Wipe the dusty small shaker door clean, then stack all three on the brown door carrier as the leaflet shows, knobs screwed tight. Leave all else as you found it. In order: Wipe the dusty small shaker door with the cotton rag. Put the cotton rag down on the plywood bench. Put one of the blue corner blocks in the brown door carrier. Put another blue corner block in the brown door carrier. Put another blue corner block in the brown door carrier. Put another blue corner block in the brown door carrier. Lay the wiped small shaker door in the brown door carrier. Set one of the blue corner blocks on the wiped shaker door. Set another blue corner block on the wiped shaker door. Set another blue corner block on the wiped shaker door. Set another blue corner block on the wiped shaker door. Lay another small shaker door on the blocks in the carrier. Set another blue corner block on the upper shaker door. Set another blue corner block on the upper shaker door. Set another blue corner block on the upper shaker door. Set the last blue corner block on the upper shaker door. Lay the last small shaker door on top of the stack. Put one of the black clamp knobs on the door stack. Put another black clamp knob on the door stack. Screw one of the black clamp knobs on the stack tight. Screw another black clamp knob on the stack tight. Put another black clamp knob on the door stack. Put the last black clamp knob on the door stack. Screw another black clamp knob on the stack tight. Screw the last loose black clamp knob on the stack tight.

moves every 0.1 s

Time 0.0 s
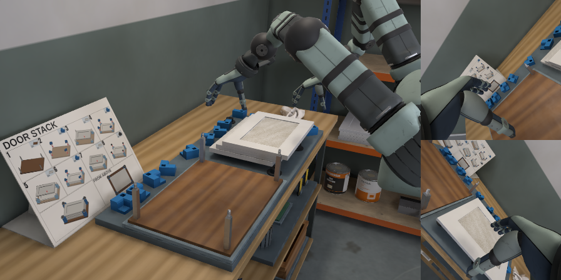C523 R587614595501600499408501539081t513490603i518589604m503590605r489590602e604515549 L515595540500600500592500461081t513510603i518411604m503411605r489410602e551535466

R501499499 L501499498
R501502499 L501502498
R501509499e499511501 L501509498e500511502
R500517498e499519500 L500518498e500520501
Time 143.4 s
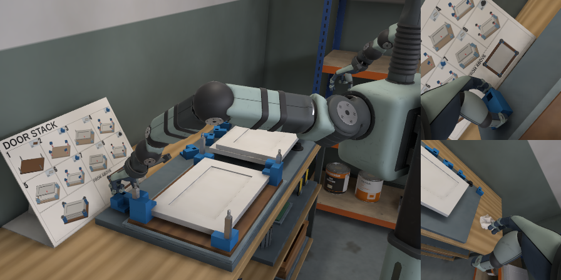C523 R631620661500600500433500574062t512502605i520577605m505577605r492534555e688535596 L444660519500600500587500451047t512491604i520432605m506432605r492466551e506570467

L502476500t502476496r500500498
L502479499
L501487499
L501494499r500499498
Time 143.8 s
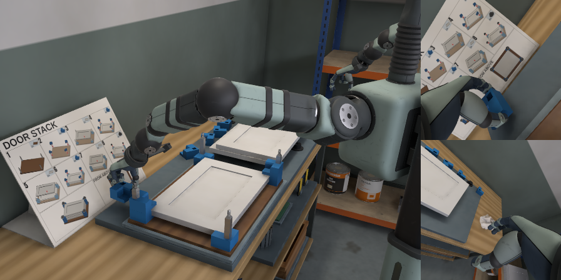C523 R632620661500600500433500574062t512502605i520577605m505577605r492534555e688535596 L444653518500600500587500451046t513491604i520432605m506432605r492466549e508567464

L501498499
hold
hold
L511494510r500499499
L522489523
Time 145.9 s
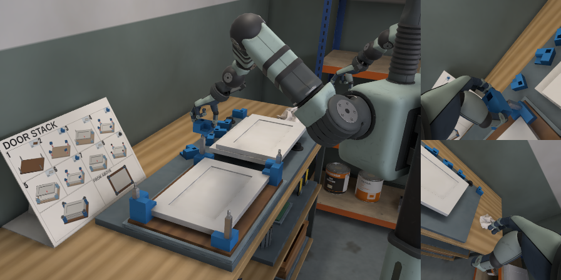C523 R632621662500600500433500574062t512502605i520577605m505577605r492534555e688535596 L499627585499600500591500458046t513491604i520432605m506432605r492464547e525541518

hold
hold
hold
hold
L500499498500499500500
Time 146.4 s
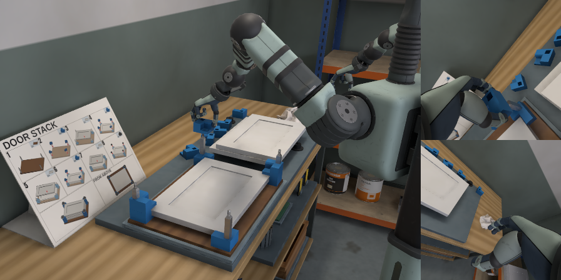C523 R632620661500600500433500574062t512502605i520577605m505577605r492534555e688535596 L499627585500600500591500458046t513491604i520432605m506432605r492464547e526541518

L501503498
L503510497
L504515497
L502516498
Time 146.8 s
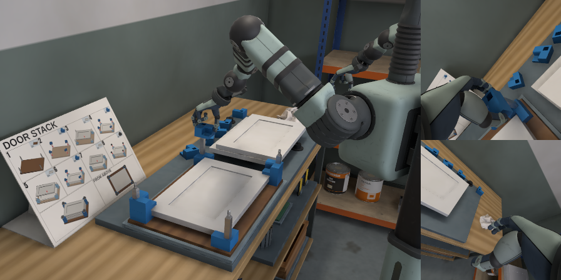C523 R632620661500600500433500574062t512502605i520577605m505577605r492534555e688535596 L500632584500600500591500459046t513491604i520432605m506432605r492464547e525542520

L500516499501500500500
L500515498
L500511498
hold
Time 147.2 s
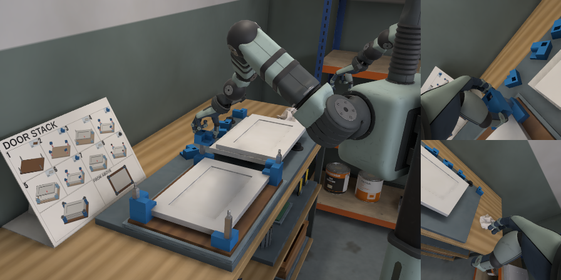C523 R632620662500600500433500574062t512502605i520577605m505577605r492534555e688535596 L500637584499600500591501459046t513491604i520432605m506432605r492464547e524546522

hold
hold
hold
L501514499
L501527498
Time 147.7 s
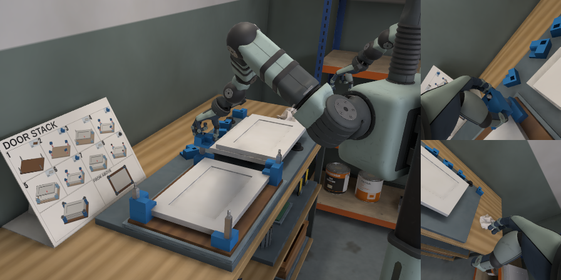C523 R632620661500600500433500574062t512502605i520577605m505577605r492534555e688535596 L500639584499600500591501459046t513491604i520432605m506432605r492464547e524547523

L501530498
L501524499t502482498i499509499m499509499
L501513499t501494500i500503500m500503500
Lt500501500i500499500m500499500
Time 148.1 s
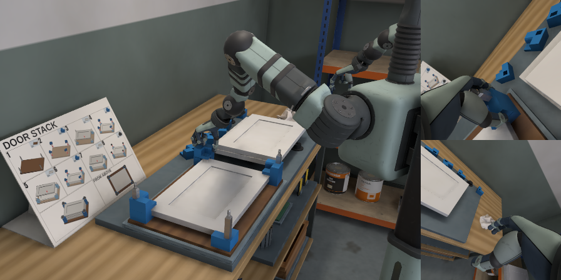C523 R632620662500600500433500574062t512502605i520577605m505577605r492534555e688535596 L500650585500600500591501459047t513491605i520431605m505431605r492464547e522553527

hold
Li500499500
Lt500501500m500500499
Lt500503500i500498500m500498500
Lt500507500i500494500m500493500r500501503
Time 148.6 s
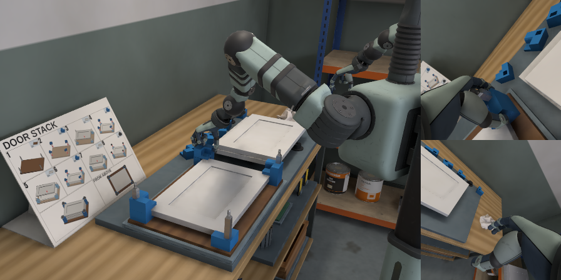C523 R632620661500600500433500574062t512502605i520577605m505577605r492534555e688535596 L500650584500600500591501459053t512494605i520428605m505428605r492464547e522553527

Lt500506500i500493500m500493500r500502505
Lt500503500i500496500m500496500r500502506
Lr500501505
Lm500501500r500500504
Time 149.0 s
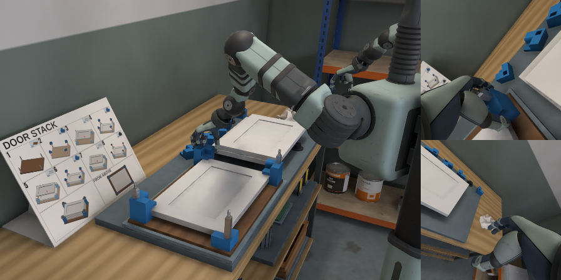C523 R632620661500600500433500574062t512502605i520577605m505577605r492534555e688535596 L500650584499600500591501459063t512498605i520423605m505423605r492466553e523553527

hold
hold
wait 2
L499500498
hold
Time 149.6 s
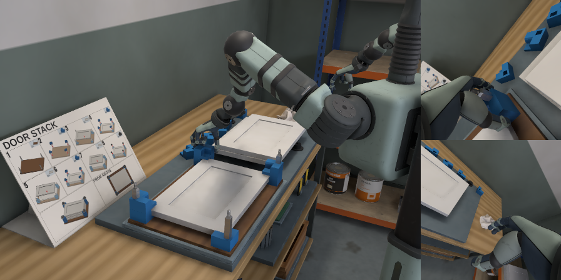C523 R632620661500600500433500574062t512502605i520577605m505577605r492534555e688535596 L500650584499600500591501459063t512498605i520423605m505423605r492466555e522553527

L499500498
hold
hold
L499482500501501499500t500502500i500498500m500498500
L497466504502504498500
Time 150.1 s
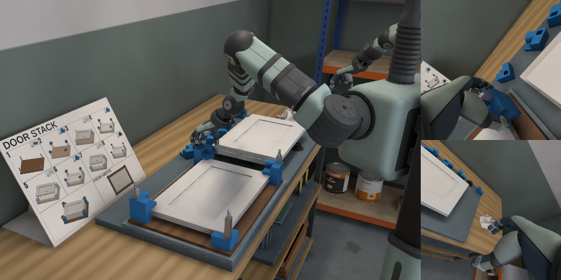C523 R632621662500600500433500574062t512502605i520577605m505577605r492534555e688535596 L500647585500600501591500458063t512499605i520423605m505423605r492466555e522551525

L492464514507511495500e488489472
L486473524512519491500
L480487530514524489500
L478501533514525488500
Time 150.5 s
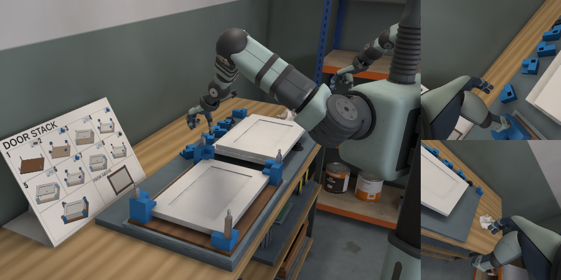C523 R632620661500600500433500574062t512502605i520577605m505577605r492534555e688535596 L495636594512598514578499437066t512500605i520421605m505422605r492466555e515551513

L479516533513524487500
L481527530511522487500
L488532517507514492500
L496531506504506496500
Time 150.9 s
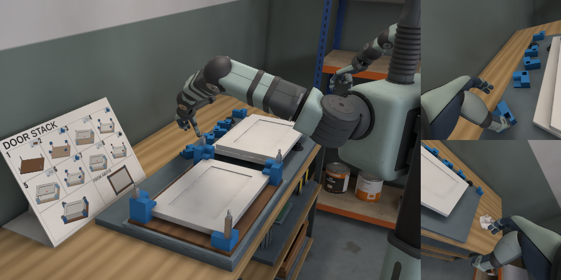C523 R632620662500600500433500574062t512502605i520577605m505577605r492534555e688535596 L487643606532592521557499418066t512500605i520421605m505422605r492466555e510568516

L501519501
L502507499
L501501499
hold
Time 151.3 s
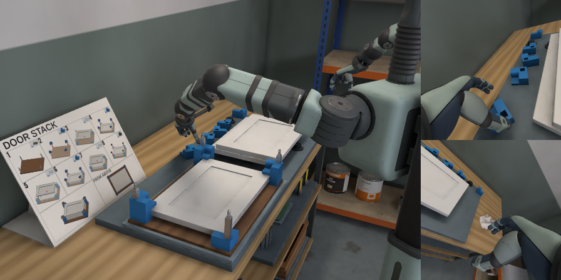C523 R632620661500600500433500574062t512502605i520577605m505577605r492534555e688535596 L487650606534591522555500416066t512500605i520421605m505422605r492466555e509573517

hold
hold
hold
hold
